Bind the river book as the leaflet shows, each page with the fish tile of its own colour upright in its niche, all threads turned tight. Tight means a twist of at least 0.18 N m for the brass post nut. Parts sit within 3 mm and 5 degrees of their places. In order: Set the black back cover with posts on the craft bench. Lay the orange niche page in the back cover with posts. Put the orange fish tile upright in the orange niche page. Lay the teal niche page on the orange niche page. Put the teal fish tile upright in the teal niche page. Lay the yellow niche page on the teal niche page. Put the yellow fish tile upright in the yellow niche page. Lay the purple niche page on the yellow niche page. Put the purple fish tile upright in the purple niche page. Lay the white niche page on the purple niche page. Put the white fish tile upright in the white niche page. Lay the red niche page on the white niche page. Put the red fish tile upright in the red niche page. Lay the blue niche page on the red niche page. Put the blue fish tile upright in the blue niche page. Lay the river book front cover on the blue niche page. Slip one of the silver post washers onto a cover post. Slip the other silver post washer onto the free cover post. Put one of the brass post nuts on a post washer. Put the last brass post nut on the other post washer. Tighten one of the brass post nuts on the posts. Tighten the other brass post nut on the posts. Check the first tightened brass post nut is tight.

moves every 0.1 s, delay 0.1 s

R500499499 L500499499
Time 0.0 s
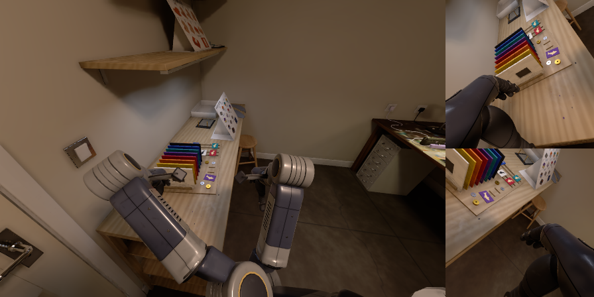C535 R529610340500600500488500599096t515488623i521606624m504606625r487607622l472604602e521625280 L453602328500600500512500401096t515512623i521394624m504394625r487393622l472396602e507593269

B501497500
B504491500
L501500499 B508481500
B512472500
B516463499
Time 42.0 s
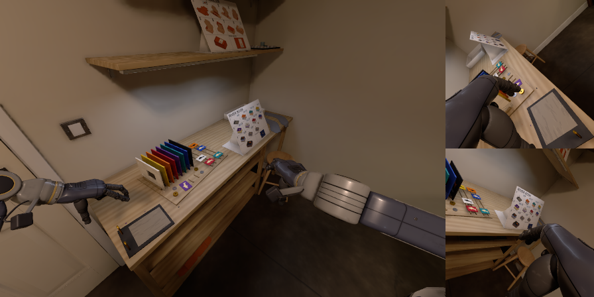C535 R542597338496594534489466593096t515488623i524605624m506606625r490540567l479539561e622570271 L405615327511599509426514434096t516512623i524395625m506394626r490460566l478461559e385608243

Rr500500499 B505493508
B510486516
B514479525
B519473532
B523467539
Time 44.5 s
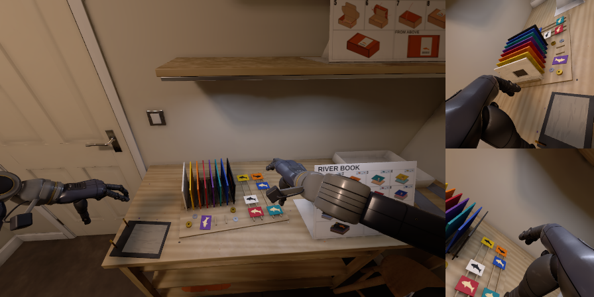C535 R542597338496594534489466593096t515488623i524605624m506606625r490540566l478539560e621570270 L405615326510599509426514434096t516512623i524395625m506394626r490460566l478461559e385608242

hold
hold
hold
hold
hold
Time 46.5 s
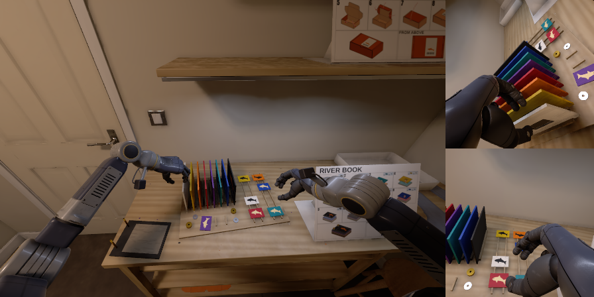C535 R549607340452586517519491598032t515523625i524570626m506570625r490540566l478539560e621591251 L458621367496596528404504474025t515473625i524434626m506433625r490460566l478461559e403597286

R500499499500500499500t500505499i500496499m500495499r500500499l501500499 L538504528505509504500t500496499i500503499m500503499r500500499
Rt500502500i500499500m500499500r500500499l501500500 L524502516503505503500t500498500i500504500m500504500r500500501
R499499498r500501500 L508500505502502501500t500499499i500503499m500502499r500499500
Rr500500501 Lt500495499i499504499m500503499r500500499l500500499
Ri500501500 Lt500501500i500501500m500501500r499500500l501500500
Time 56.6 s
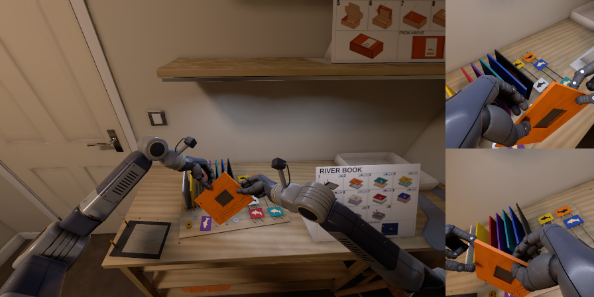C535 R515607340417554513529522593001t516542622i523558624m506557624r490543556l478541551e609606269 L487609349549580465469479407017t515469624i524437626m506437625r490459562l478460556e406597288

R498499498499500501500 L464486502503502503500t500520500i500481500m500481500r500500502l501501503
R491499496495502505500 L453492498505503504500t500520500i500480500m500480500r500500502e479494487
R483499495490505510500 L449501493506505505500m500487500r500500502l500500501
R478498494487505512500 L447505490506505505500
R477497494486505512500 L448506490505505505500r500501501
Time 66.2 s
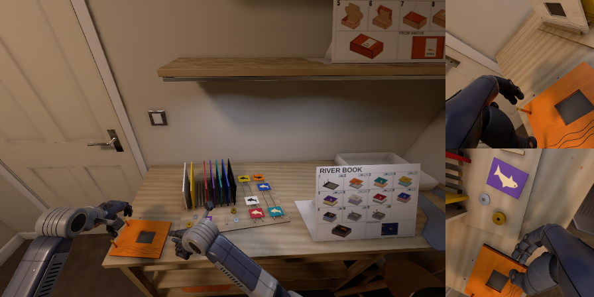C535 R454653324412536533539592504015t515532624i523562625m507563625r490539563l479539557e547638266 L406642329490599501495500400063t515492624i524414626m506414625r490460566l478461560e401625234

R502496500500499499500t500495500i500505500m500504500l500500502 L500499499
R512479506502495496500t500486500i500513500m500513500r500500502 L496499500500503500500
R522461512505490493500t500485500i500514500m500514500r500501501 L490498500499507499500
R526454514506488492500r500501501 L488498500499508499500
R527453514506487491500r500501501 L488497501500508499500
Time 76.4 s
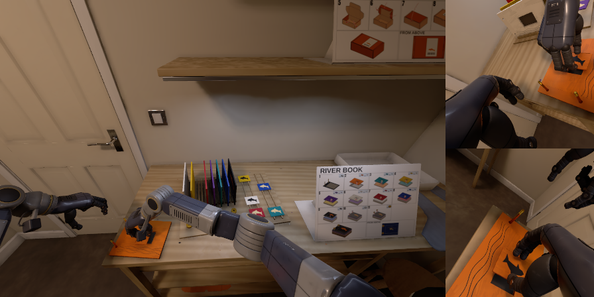C535 R422658328500600500400500505029t515525624i523568625m507571625r490543556l478542551e521606301 L378638332500600500439500421063t515492624i524414626m506414625r490460566l478461560e385606243

R503505500500502502500
R504505500500501502500m499495498
Rt501504499i500501500m499498499r500499502l500499501
R501500499t500496500i500506500m500503499r500499504l501498505
Rt500491500i501509500m500507500r500496507l501498507
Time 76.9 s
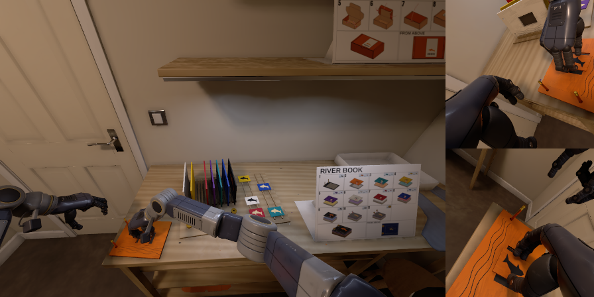C535 R423660328497600500400497507030t515525624i523569625m506571625r490543557l478541551e523607301 L378638332500600500439500421063t515492624i524414626m506414625r490460566l478461560e385607243

Rt500490501r500498508l501498506
Rl500499504
Rl500500502
hold
R501498499t500497500i500504500m500504500r500500501
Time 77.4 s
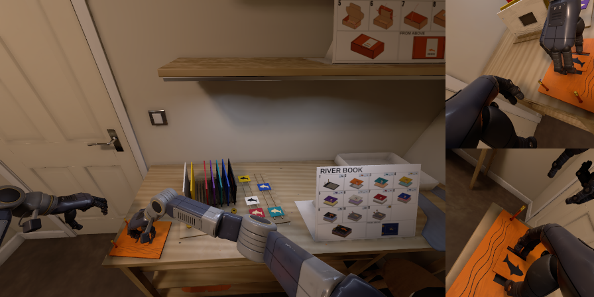C535 R423660328497600500400497507047t515515625i524577625m506578625r490540565l478539559e523607301 L378638332500600500439500421063t515492624i524414626m506414625r490460566l478461560e385607243

R501492498500499499500t500491500i500510500m500510500
R500486498500501498500
R500490498500516499500e499507494
R501497498500532500500e499523482
R501499498500541500500e492527472
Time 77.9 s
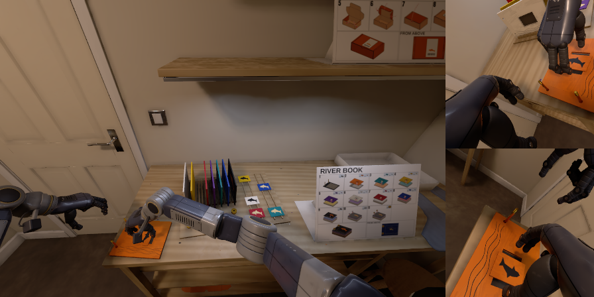C535 R422657328499600500404499530065t515507625i524587625m506587625r490540566l478539559e523611298 L378638332500600500439500421063t515492624i524414626m506414625r490460566l478461560e385607243

R501499500500545500500e482521468
R501500500500548500500
R501500499500550500500
R501499500500551500500
R501499500500551499500
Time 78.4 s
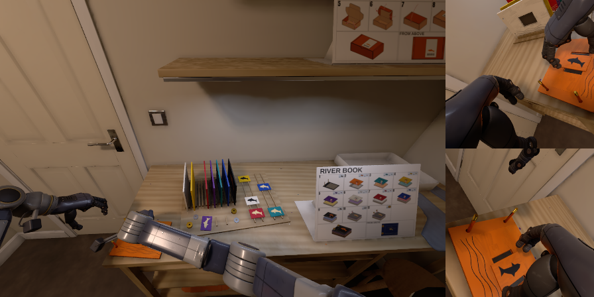C535 R422657328498600499464500593066t515506625i524587625m506587625r490540566l478539559e510614286 L378638332500600500439500421063t515492624i524414626m506414625r490460566l478461560e385607244

R501499499500544499500
R502498498501525500500
R503499498501508500500
hold
hold
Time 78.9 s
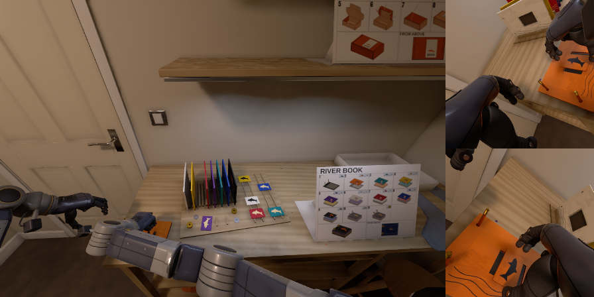C535 R423657328498600500505500600066t515506625i524587625m506587625r490540566l478539559e500606282 L378638332500600500439500421063t515492624i524414626m506414625r490460566l478461560e385607244

R501499499
hold
R500499499
hold
R501499499
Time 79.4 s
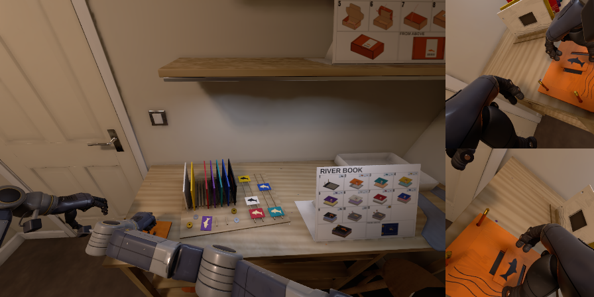C535 R422657328499600500505500600066t515506625i524587625m506587625r490540566l478539559e499606282 L378638332500600500439500421063t515492624i524414626m506414625r490460566l478461560e385607244

hold
hold
R502505499500501500500
R503511500500502500500
R502510500
R501507499
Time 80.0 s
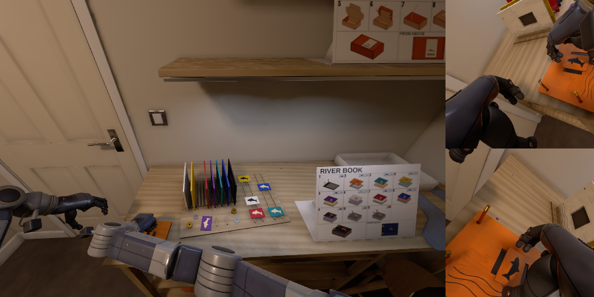C535 R423660329499600500507500600066t515506625i524587625m506587625r490540566l478539559e499606281 L378638332500600500439500421063t515492624i524414626m506414625r490460566l478461560e385607244

hold
hold
Rt500504500i500495500m500496500
Rt500505500i500494500m500495500
Ri500494500m500495500
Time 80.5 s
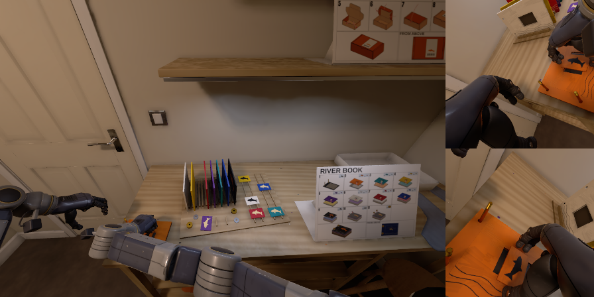C535 R423661328499600500506500600060t515509625i524583625m506585625r490540566l478539559e498606280 L378638332500600500439500421063t515492624i524414626m506414625r490460566l478461560e385607244

Rt500504500i500494500m500495500
Rt500499500i500499500m500495500
Rm500495500
Rt500504500i499499500m500499500
R502500499t500509499i499496500r500500498l501500498
Rr500500497
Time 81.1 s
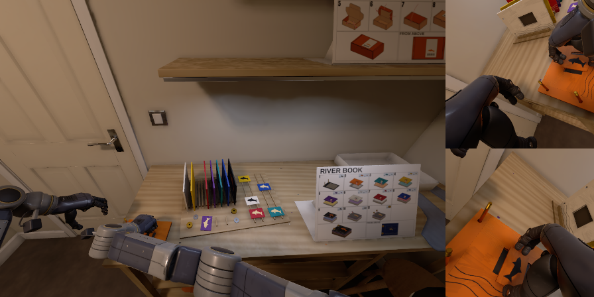C535 R423661328499600500506500600057t515509625i524581625m506581625r490540566l478539559e498606280 L378638332500600500439500421063t515492624i524414626m506414625r490460566l478461560e385607244

Rt500509499i500496500m500497499l501500497
Ri500495500m500495499r500500497
Rt500505500r500500497l500500498
Rt500507500i500495500m500495500l500501498
Rt501508500r500501497
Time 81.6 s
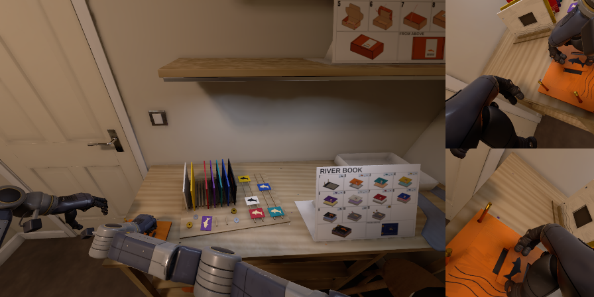C535 R423661329499600500507500600047t515515624i523576625m506579625r490540562l479540555e498606281 L378638332500600500439500421063t515492624i524414626m506414625r490460566l478461560e385607244

R502498499t501509499i500496499m500495499l500501498
R501495499500501499500t501510499r500501497l500501498
R501493499501500499500
R501492498501497499500
R502495499500483499500r500501498l500501498
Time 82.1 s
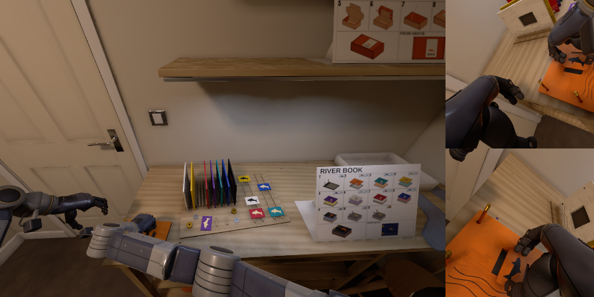C535 R423659328500600501506499600047t515515624i524576625m507578625r490541558l478541553e499605281 L378638332500600500439500421063t515492624i524414626m506414625r490460566l478461560e385607243

R501497499500467500500
R502499499500459500500
R502499499500458500500r499501499
R501499499500458500500e527511513
R500499499500458500500
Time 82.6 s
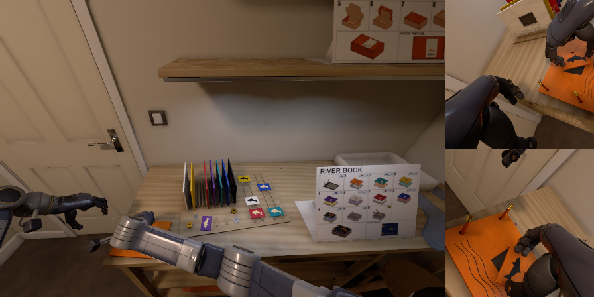C535 R423658328501600501444500583047t515515624i524576625m507578625r490542556l478542551e515617287 L378638332500600500439500421063t515492624i524414626m506414625r490460566l478461560e385607243

R500499499500458500500
R501499499499458500500
R502499500499459500500
R501499500500462501500
R500498500500476501500
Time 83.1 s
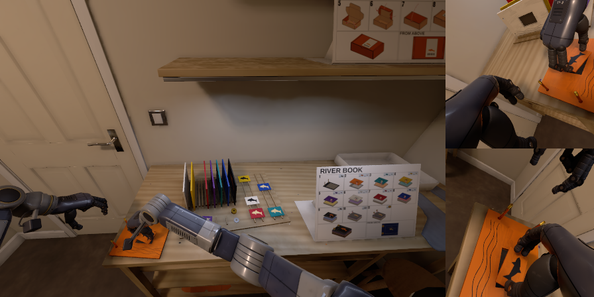C535 R423658328501600501402500519047t515515624i524576625m507578625r490542556l478542551e519613294 L378638332500600500439500421063t515492624i524414626m506414625r490460566l478461560e385607243

hold
hold
hold
hold
R502500499
R503500499
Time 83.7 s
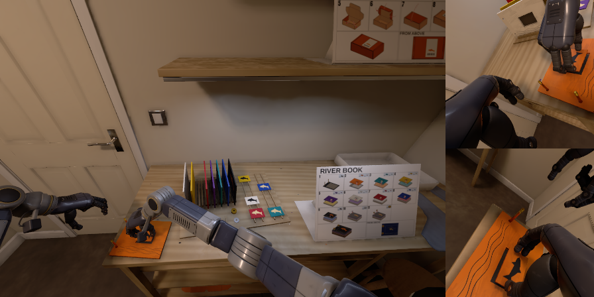C535 R422658328500600501400500505047t515515624i524576625m507578625r490542556l478542551e518612294 L378638332500600500439500421063t515492624i524414626m506414625r490460566l478461560e385607243

R503500499500499500500
hold
hold
hold
R499501498499501503500
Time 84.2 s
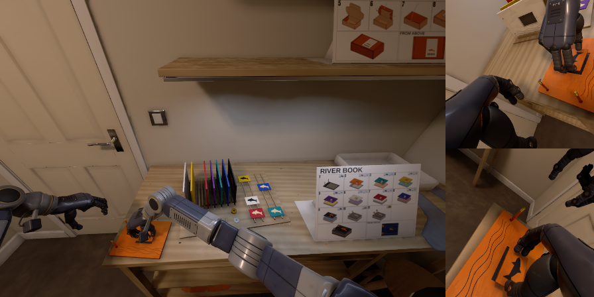C535 R423659328500600501400500505047t515515624i524576625m507578625r490542556l478542551e518612294 L378638332500600500439500421063t515492624i524414626m506414625r490460566l478461560e385607243

R498503497497502505500
R500504497497501504500
R502504499
R503502501500500501500
R503500501
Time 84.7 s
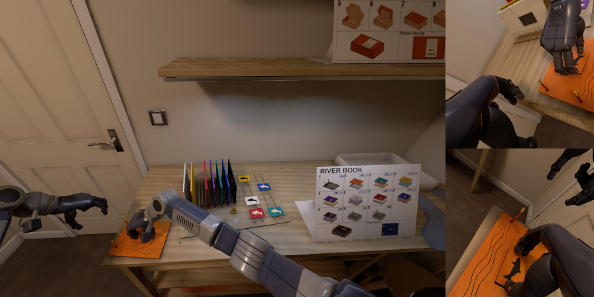C535 R422661328495600498400495506047t515515624i524576625m507578625r490542556l478542551e519614293 L378638332500600500439500421063t515492624i524414626m506414625r490460566l478461560e385607243

R502500500501500499500
R501500499503500497500
R500500498503500497500
R499500497503500497500
Rt501506499i500499500m500498499r500500502l500499501
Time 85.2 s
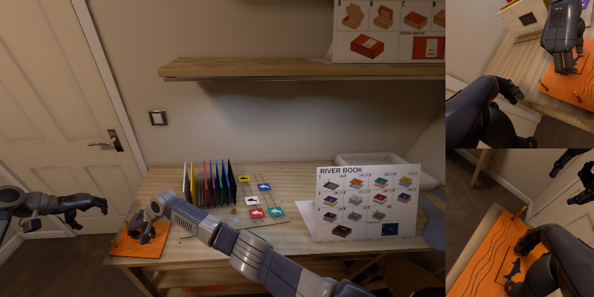C535 R422661328499600502400499506047t515515624i524576625m507578625r490542556l478542551e518613293 L378638332500600500439500421063t515492624i524414626m506414625r490460566l478461560e385607243

Rt500499500i500505501m500503500r500498506l501498505
Rt500494500i500509500m500506500
Rt500492500i500509500m500507500r500498508l500499504
Rt500494500i500505500m500505500
Rm500502500l500500502
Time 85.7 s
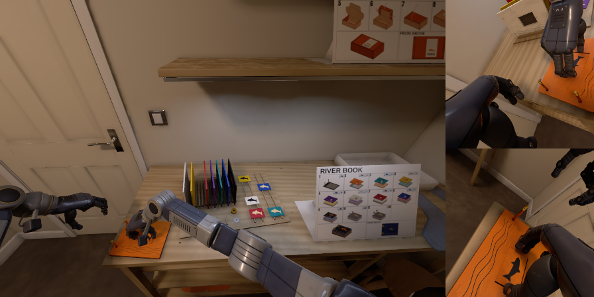C535 R422661328499600502400499506061t515509624i524585625m507585625r490540565l478540556e518613293 L378638332500600500439500421063t515492624i524414626m506414625r490460566l478461560e385607243

hold
R501497499
R502489499l500500501
R502481499
R501485499
